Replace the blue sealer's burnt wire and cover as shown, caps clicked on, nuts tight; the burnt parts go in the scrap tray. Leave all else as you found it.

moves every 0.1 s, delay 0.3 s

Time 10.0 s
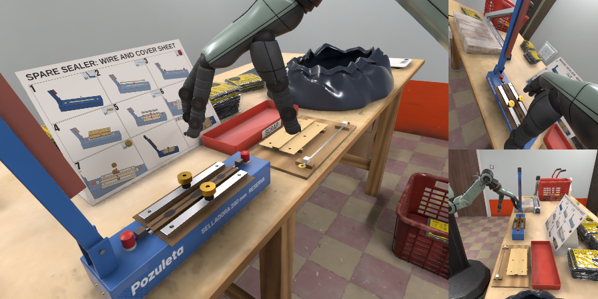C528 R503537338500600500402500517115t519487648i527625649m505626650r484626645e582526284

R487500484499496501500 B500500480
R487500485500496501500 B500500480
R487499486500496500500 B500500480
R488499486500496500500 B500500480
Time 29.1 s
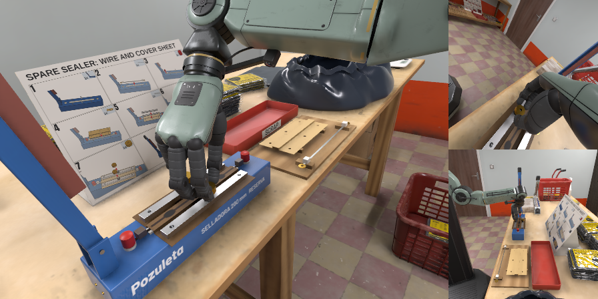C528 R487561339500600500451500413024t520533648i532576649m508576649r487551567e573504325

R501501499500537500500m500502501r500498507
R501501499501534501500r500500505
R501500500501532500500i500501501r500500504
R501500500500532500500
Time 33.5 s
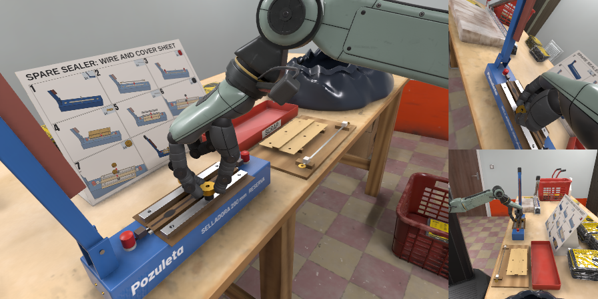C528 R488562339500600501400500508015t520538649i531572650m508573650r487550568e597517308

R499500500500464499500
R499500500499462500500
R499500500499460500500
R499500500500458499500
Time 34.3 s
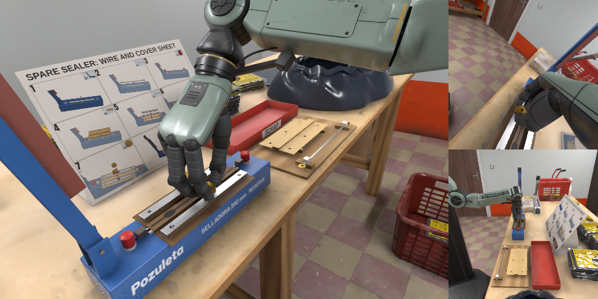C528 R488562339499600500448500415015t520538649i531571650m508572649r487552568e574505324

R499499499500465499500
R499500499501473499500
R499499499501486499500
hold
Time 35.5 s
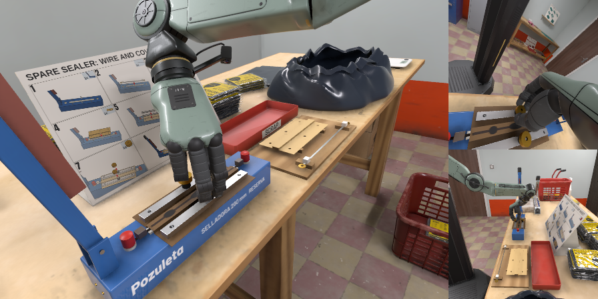C528 R488562339500600500520500402017t520537649i532573651m508573650r487552568e552487331

R501501500500543501500t500495499i499506499m500505500r500499503
R501500499500543501500i499507499r500497507
R501500500500543500500i499504499m500503500r500497508
R501501500500541500500t500501500r500498507
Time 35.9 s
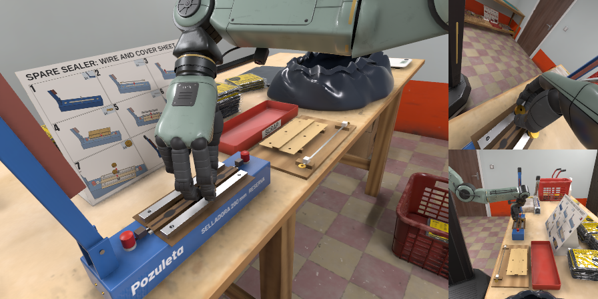C528 R488561339501600500465500406021t520535649i532575651m508574650r487552568e568501327

R501501500500539501500i500499500r500500505
R501501500500537501500
R501500499501534500500r500500502
R501500499501533500500
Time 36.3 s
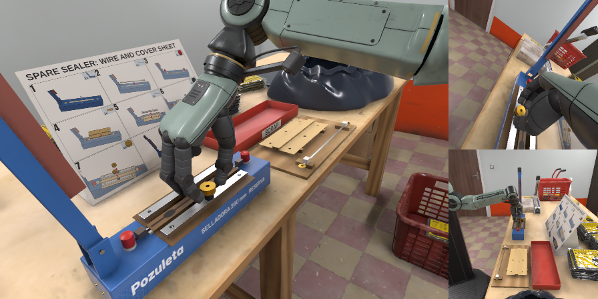C528 R488561339501600500416500445030t520531648i531580650m508579650r487548576e584512318

R500500499501532500500
R500501500501530500500
R500501500501530500500
R500500500500530500500
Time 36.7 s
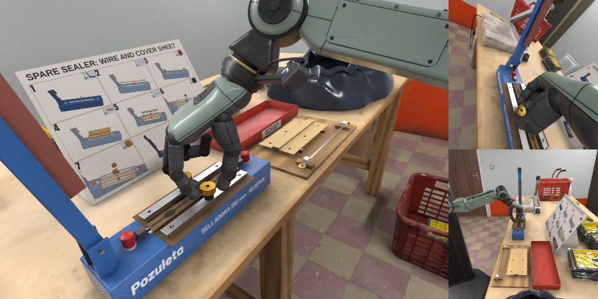C528 R488561339500600499400500496028t520532648i531580650m508579650r487548579e595516310

R500500500501529500500
R500501500501529500500
R500501500501530500500
R500500500501531500500
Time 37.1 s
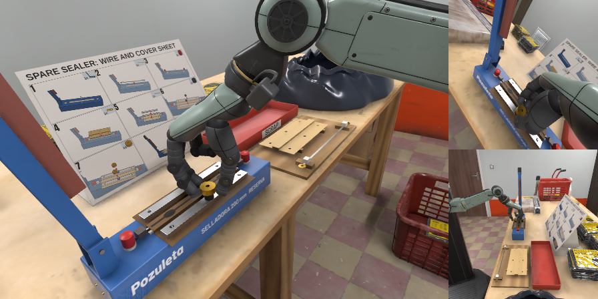C528 R488561339500600499409500541028t520532648i531580650m508579650r487548579e598517305

R500500499500532499500
R500500499500534499500
R499500500500537499500
R499500500500537499500
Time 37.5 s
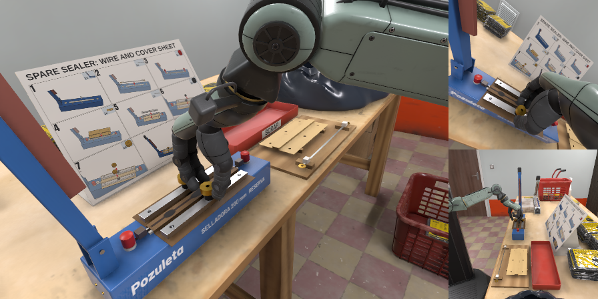C528 R488562339499600500436500577028t520532648i531580650m508579650r487548579e595517303

R499499500501535499500
R500499499501527498500
R500499499500514499500
hold
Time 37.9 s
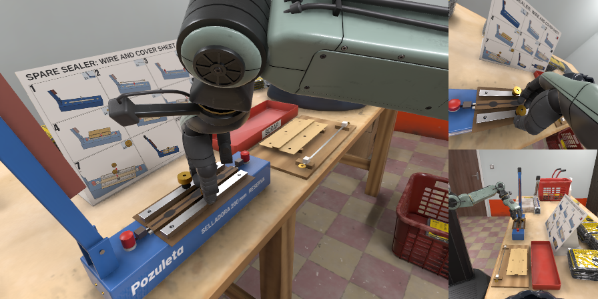C528 R488562339499600499485501599028t520532648i531580650m508579650r487548579e583513302

R501500500
hold
R500500500500499499500t499502500i500498500m500497500
R500500500500498499500t499504500i500496500m500496500
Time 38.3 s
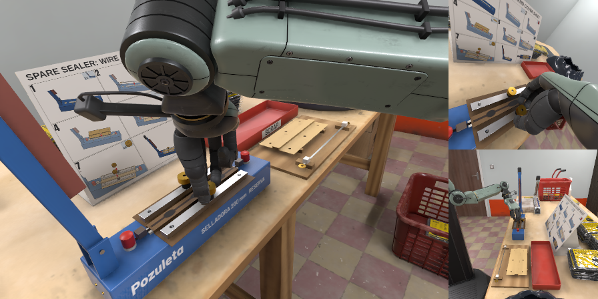C528 R488562339499600500511500599028t520532648i531580650m508579650r487548579e575510301

R500500501500498499500i500496500m500495500
R501500501500498500500t500504500i500496500m500495500
R501500500500497500500t500503500i500496500m500495500
R500500500500497500500t500499500i500496500m500498500
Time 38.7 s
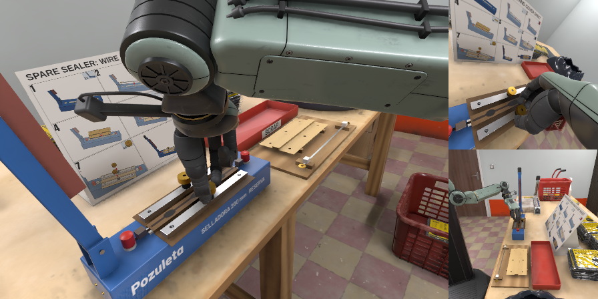C528 R488561339500600500509500600024t519534648i531578650m508577650r487548579e575510301

R500500500500492500500t500502499i500499499
R500500500499480500500t501509498i499498499m500497498r500500498
R501500500499470500500t501515496i499496498m500494497r500500496
R501500500500466501500t501515496i499494498
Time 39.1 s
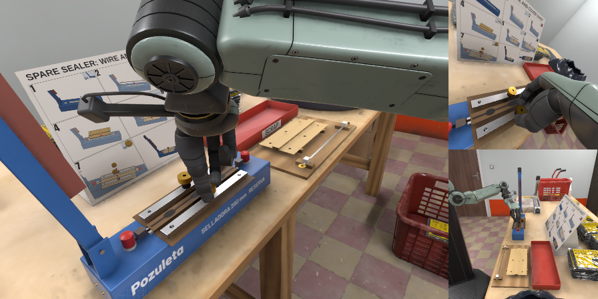C528 R488561339501600500505500600019t519536649i531574650m508573650r487548579e576510301

R500499500500465501500m500493497r500500496
R500499500500465501500r500500497
R500500500500467501500i499494498r500500497
R500499500500468501500r500501497
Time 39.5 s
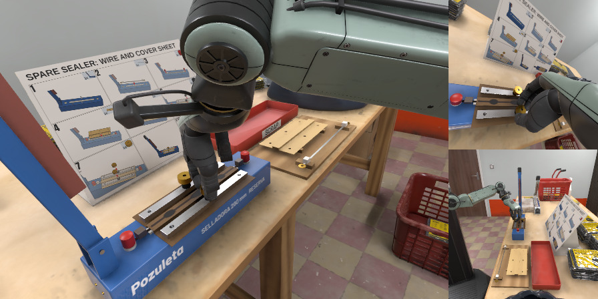C528 R488562339501600500466501594016t520538648i531574649m508572649r487548576e587515302

R500499500499470501500
R499500500499471501500t500513496r500501497
R499500500500471501500
R500499500500471500500r500501497
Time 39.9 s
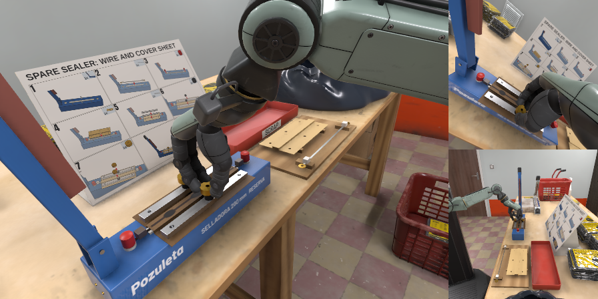C528 R488562339501600500424501565016t520538648i531573649m508572649r487549572e596517303

R500499500500471500500
R500500500499471500500
R500499500499469500500r500501499
R500499500499468500500
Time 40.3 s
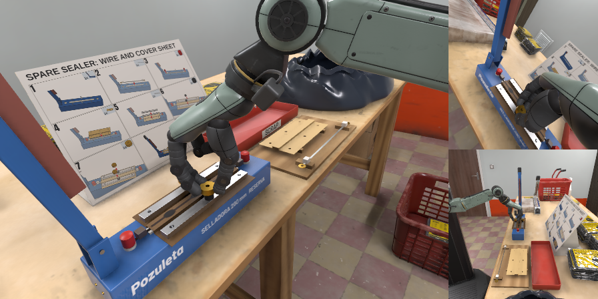C528 R488562339501600500403501526016t520538648i531573649m508572649r487550569e598517306

R499500500500467500500
R499500500500465500500
R500499500499463500500
R500500500499461500500
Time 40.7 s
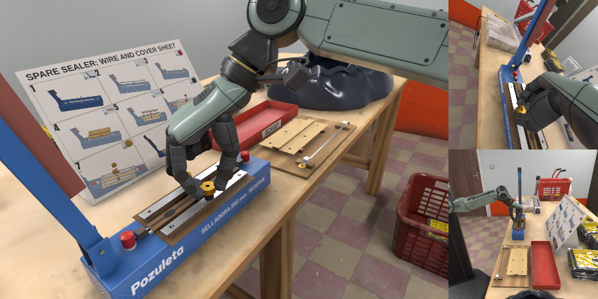C528 R488562339501600500402501479016t520538648i531573649m508572649r487551567e592515312

R499500500500460499500
R500499499500459499500
R500500499499459499500
R500500500499460499500
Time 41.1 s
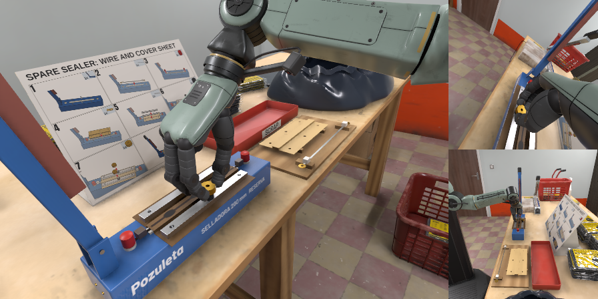C528 R488562339500600500429500430016t520538648i531573649m508572649r487551567e580509321

R500499499500462499500t499514496i499495499m499494498
R500499499501464500500
R500500499500466500500
R500500499500477499500
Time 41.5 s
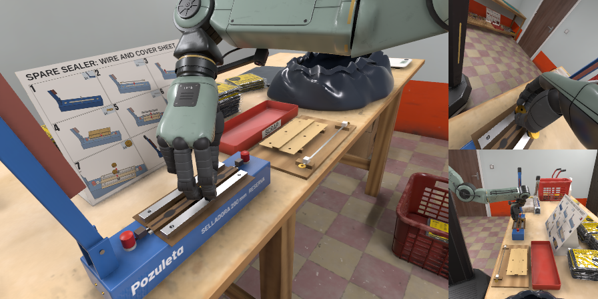C528 R488562339500600499483499402015t520538648i531573649m508572649r487551567e563497329

R500499499501490499500
hold
hold
R500500499501502499500t499509498i499496499m500496499
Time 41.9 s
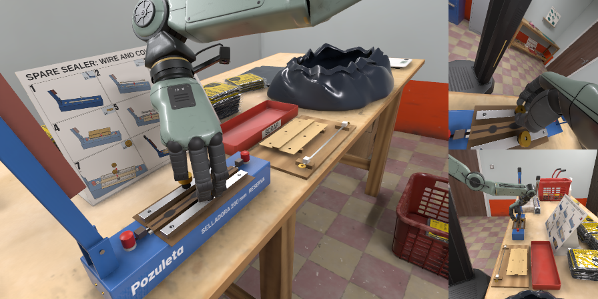C528 R488562339500600499529499404015t520538648i531573649m508572649r487551567e549484332

R500500499501505499500t500502500i500499500m500499500
R500500500500515500500t500499500i500501500m500501500
R500500500500527500500
R501501500500535500500i500501500m500501500
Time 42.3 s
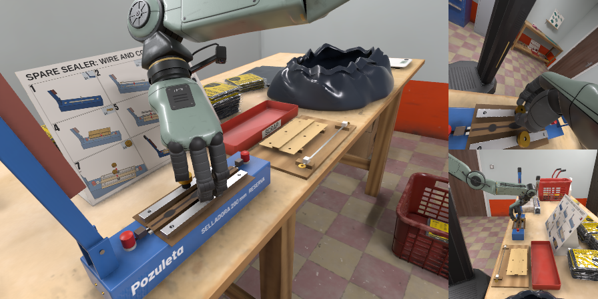C528 R488561339500600499530499405016t520538648i531573650m508572650r487551567e548483332

R501501500501538500500t500500499i500501500m500502500
R502501500501539500500t501498500i500503500m500504500
R502501500500541500500t501498500
R501501499500542501500t501498500
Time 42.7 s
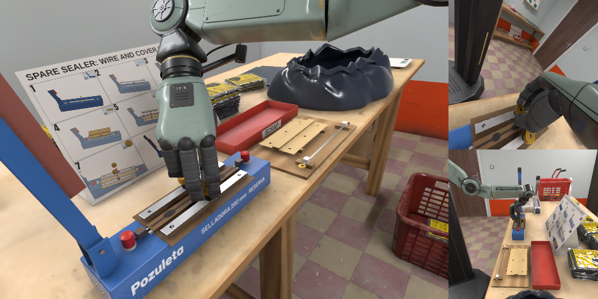C528 R487561339501600500495500400019t520536648i531575650m508573650r487551567e559493330

R501501500500543501500t500499500i500501500m500503500r500499504
R501501500500542500500r500499506
R501500500501539500500t499500500i499501500r500499506
R501500500501537501500r500499506
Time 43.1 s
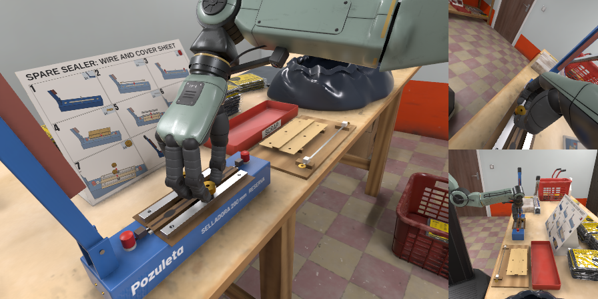C528 R488561339501600500439500421025t520533648i531578650m508577650r487551567e576507323

R500501500501535501500r500499506
R500501500501532500500r500499505
R501500500501531500500r500499503
R501500500501531500500
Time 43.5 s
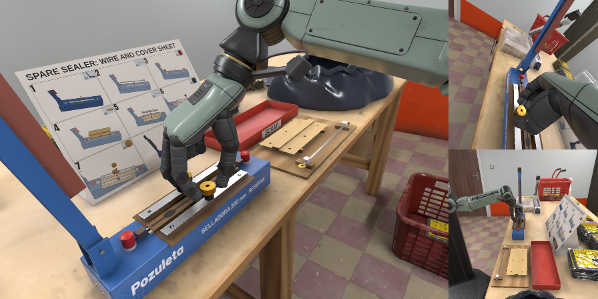C528 R488561339501600499405500470027t520533648i531579650m508579650r487550574e590514314

R500500500501530500500
R500501500501529500500
R500500500501529500500
R501501500501529500500
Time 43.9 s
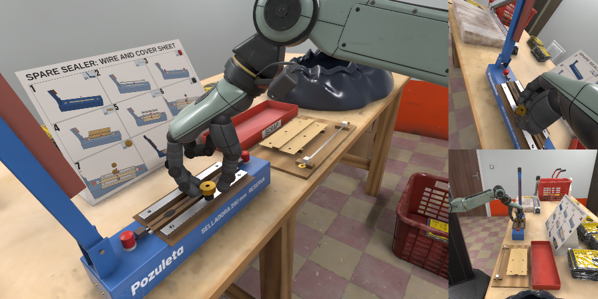C528 R488561339501600499402501518027t520533648i530579650m508579650r487548579e597517307

R500501500501530500500m501501500
R500500500501531499500
R499499500501532499500
R499500500501534499500
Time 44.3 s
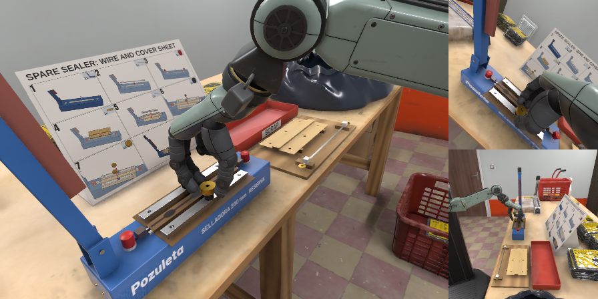C528 R488561339500600499419501558027t520533648i530579650m508579650r487548579e597517304

R500500500501536499500
R500500500500537499500
R499500499500535499500
R499499499501528499500
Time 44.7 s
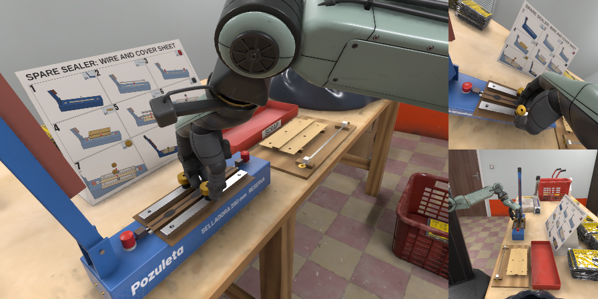C528 R488561339500600499457501590028t520533648i530579650m509580650r487548579e590515302

R500499500501515499500
hold
hold
hold
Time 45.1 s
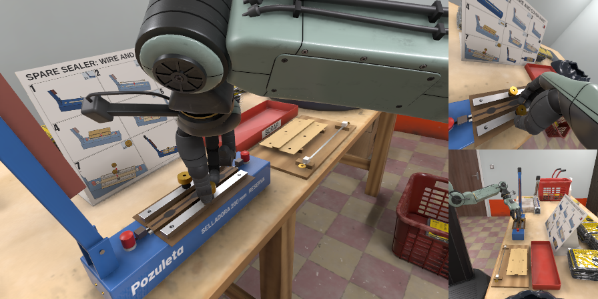C528 R488561339500600500506500600028t520533648i530579650m509580650r487548579e576510301

R500500500499499500500t500502500i500498500m499497500
R500500500499498500500t500504500i500495500m499495500
R500500500500498500500m500495500
R500500500500498500500t500503500i500495500m500495500
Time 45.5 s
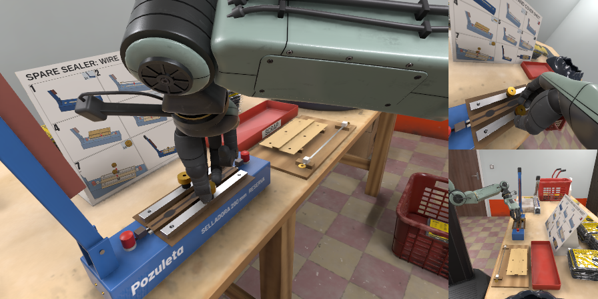C528 R488561339500600500510500599028t520533648i530579650m509580650r487548579e575510301

R500500500500497500500t500498500i500495500m500495500
R501500500500495500500t500499500i500499500m500499500
R501500500500485500500t500506499i500497499m500498499r500500499
R500500499500473500500t501513497i499495497m500496497r500500496
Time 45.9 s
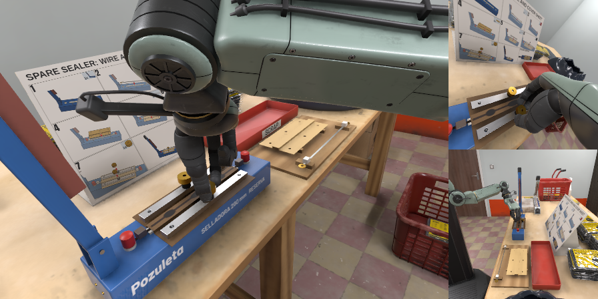C528 R488561339500600500507500600020t520536648i531575650m508575650r487548579e576510301

R500500500500467500500t501515496i499493497m500494497
R501500500499465501500r500500496
R500499500499465501500i499492498m500494498r500500497
R500499500500466501500r500500497
